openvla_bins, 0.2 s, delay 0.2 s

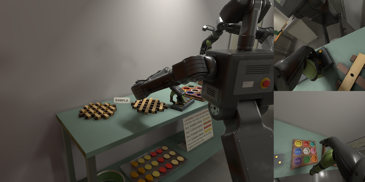R 477 -255 1245, 0 95 33, -22 -32 92, 96, tips 15 -12 123, 21 106 124, 4 106 125, -13 107 122, -28 104 102. L 263 90 1185, -1 95 32, -78 -20 59, 13, tips 17 -27 106, 17 -66 108, 6 -44 74, -10 -40 66, -22 -39 59. Base. Camera 484, 0 -95 -32

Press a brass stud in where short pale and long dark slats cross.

128 128 128 128 128 128 255 128 128 128 128 128 128 128 128 128 128 128 128 128 128 128 128 128 128 128 128 128 9 128 128 128 129 131 128 128 128 128 128 128 128 128 128 128 128 128 128
